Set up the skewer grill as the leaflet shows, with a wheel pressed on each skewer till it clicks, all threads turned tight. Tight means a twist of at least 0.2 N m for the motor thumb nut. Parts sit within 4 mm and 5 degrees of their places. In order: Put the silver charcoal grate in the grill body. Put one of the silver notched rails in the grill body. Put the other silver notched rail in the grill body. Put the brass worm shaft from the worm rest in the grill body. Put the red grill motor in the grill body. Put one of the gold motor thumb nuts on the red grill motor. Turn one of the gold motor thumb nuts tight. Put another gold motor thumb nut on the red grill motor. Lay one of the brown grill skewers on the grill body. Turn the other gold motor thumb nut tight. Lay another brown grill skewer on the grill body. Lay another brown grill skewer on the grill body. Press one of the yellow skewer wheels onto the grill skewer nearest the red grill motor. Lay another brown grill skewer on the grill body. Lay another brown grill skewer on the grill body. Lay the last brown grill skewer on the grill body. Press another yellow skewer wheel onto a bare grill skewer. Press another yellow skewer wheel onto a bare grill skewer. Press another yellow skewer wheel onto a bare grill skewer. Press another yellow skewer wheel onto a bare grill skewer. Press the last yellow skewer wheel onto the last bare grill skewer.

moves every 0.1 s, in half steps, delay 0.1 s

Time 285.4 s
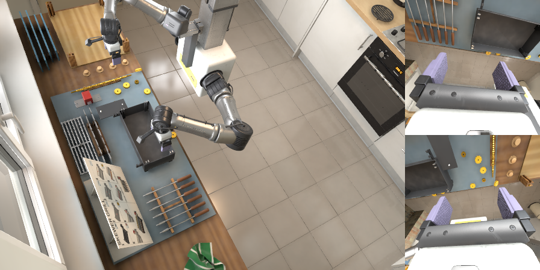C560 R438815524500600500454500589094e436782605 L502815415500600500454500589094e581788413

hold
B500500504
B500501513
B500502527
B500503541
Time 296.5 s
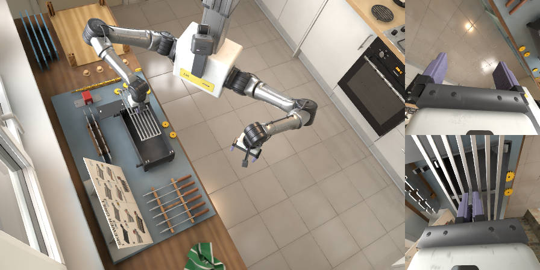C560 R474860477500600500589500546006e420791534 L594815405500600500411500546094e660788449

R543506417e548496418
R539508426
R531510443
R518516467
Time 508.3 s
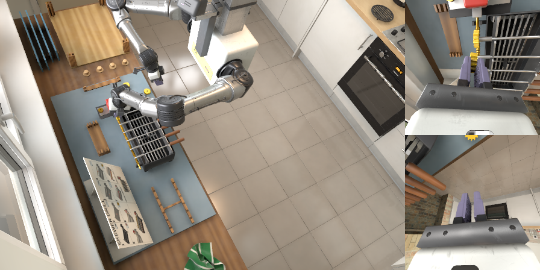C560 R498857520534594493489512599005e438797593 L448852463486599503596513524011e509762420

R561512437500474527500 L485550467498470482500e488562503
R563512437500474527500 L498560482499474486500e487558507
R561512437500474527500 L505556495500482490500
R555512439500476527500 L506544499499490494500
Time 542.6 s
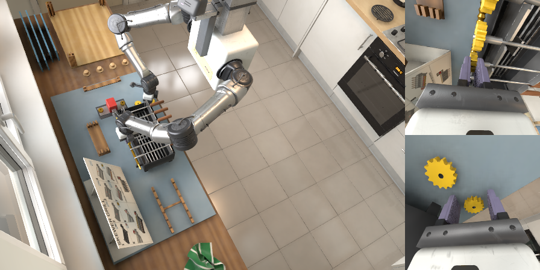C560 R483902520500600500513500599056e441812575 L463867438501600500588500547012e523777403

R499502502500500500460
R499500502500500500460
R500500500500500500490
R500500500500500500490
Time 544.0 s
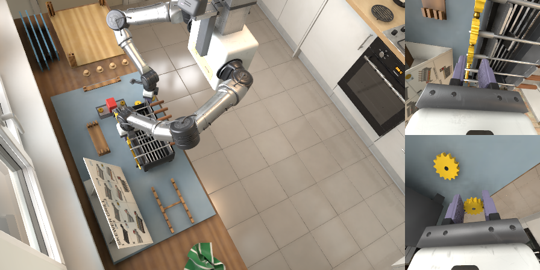C560 R483890520501600500513500599038e438805577 L465857440496600500591503541028e526770401

R501418487495506487500e487444516 L524466539500528516500
R503428479493510481500 L527472543500532518500
R503438472491512473500 L528478547501534520500
R502442468490512469500 L526478547501534522500
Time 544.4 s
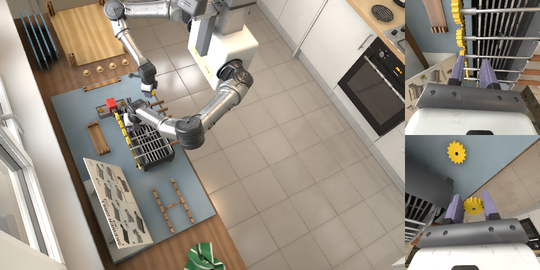C560 R484876517511599496518502598038e437797579 L469852448485599502596514523032e529766400

R500444465488514468500 L526480547501532520500
R500446465488514470500 L526478547503532520500e513486495
R502444467488514470500 L528478547503534520500
R502444467488514468500 L530478546501534520500
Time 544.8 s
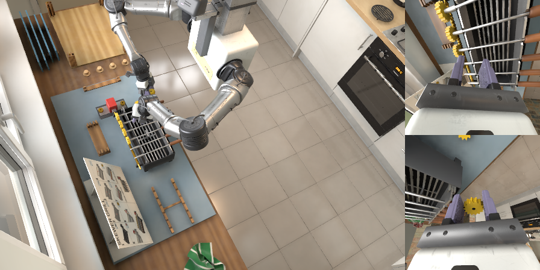C560 R484864510531594486528505596038e436793585 L475847458471595509596529501032e532764398

R501446465488514468500 L529478549501532520500
R501448465488514470500 L527476549501532520500
R500456459488512470500 L528476547501534520500
R499466453488512468500e502518500 L528478547501534520500
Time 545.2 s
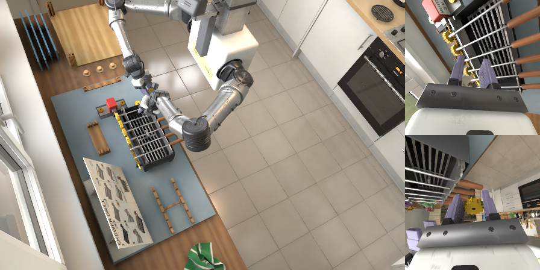C560 R484853503549583475539505592038e436793589 L481842467461590517588542479032e534763396

R497478445488514468500 L528480547501532520500
R495488439488514470500 L524484546502530518500
R496494441491514471500 L516494539502524516500
R497496445491512473500 L504506532501518512500
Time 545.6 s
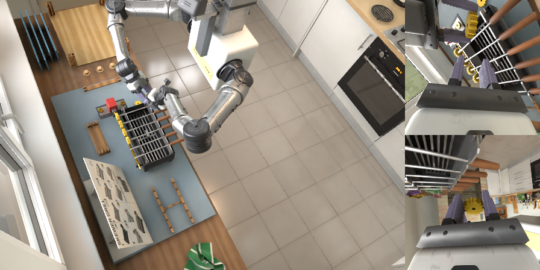C560 R483849491563568463548503588038e437798587 L486838477454584527575554461032e535764396

R498498457493510479500 L494516524
R497500472495506487500 L488522517500504502468
R499500486 L490520509
R500498494498502499500 L493514506
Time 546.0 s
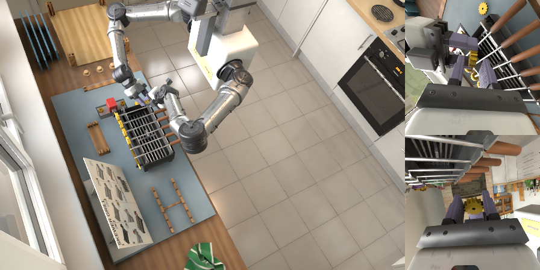C560 R483848483569558456553500585038e439806583 L485842481452582531570557456032e532769397

hold
R500500500 L498502500
hold
L500500500500500500500
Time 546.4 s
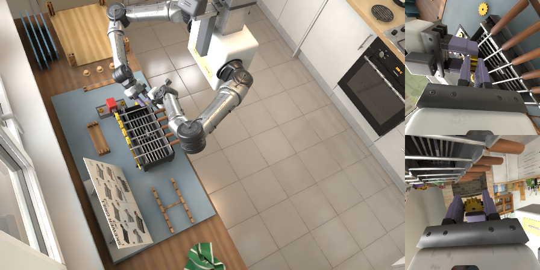C560 R483848483569557456554500584038e439806583 L484843482452582531569557456012e531771398

R500500500500500500500 L500500500
hold
hold
R500500500500500500513
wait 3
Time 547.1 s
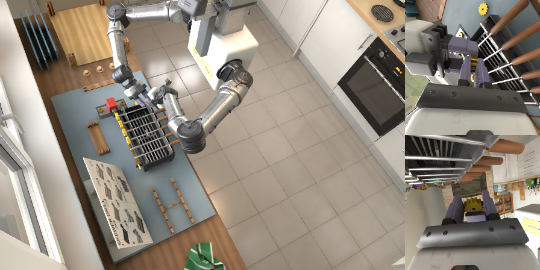C560 R483848483569557456554500584040e439806583 L484843482452582531569557456011e531771398

hold
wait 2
R498500500 L502500500
R494498508 L502498493
R486496518500498502500 L504498484500496498500
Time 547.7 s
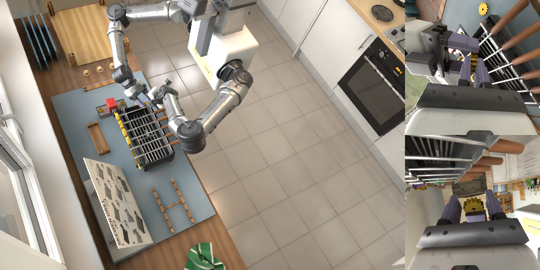C560 R483848483569557456554500584051e439806583 L484843482452582531569557456011e531771398

R484498533500494506500 L499498471500490494500
R486502553500488510500 L493500456500484490500
R495508569502484516500e499476546 L483504440499478486500
R506516581501478522500e500470549 L475510432498472482500
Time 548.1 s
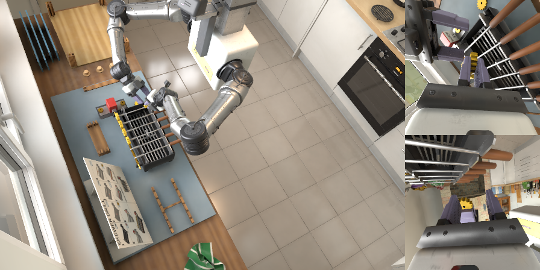C560 R480848489568560459550502586051e439805588 L484843476453584528574554461011e534769395

R518520574500474527500 L467514426499468480500
R532520554501474529500 L465514424499468480500e505474503
R547518521501474529460 L466516422499468480500e508490498
R557516488503472528460 L464514422499466480500e509510494
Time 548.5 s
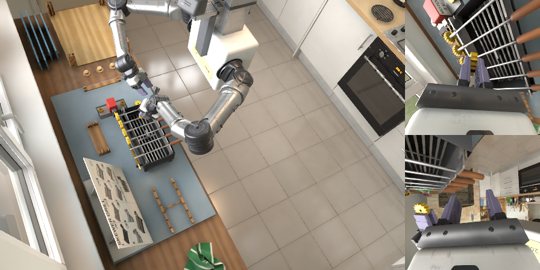C560 R483851504562572470534509593051e439799596 L478845462460590518587543478011e537764395

R565514461502472526460 L466514422499466480500e508516492
R569512448502474526500 L467514424497468480500e496506501
R571512445501474529500 L467514426497468480500
R573512445501474529460 L467516426499468480500
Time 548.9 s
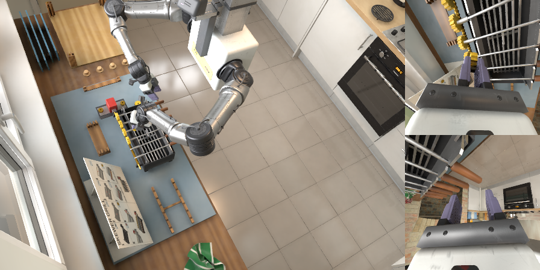C560 R496855498552584482513513598045e436797578 L471848446471595509596529499011e538765394

R572510443500474527464 L467516426499468480500
R570512441500474527500 L470516429499468480500
R570512441501472529500 L474526438499466480500
R570510443501472529500e557478364 L484538452497468480500
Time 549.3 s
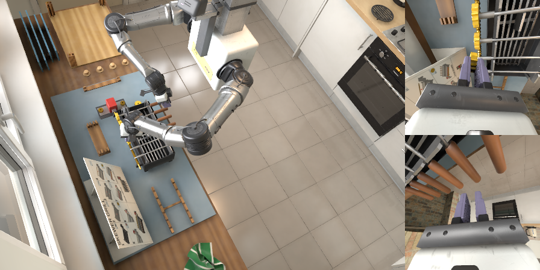C560 R511857486537593491492512599009e441795550 L464852431484599503597515521011e535768395

R572510443500474527500 L493550471498470482500
R570510441500474527500 L501558487499476486500e480546509
R568512442500474527500 L505556497499482488500e489548505
R563512445500476527500 L508542500498488492500e491536504
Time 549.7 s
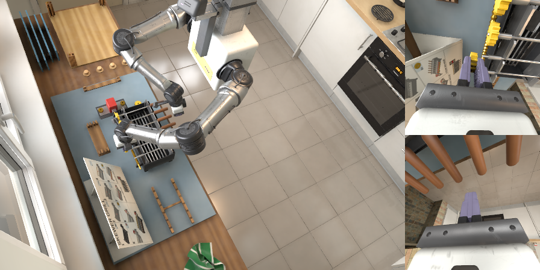C560 R525860474518598498471508595000e454791523 L462861424497600501591503541011e530775398

R549520451500480523500 L502524501e495516503
R529530458500484516500e558516451 L500512502500498500500e497504503
R509538469500488510500e532540480
R493542479e513558501
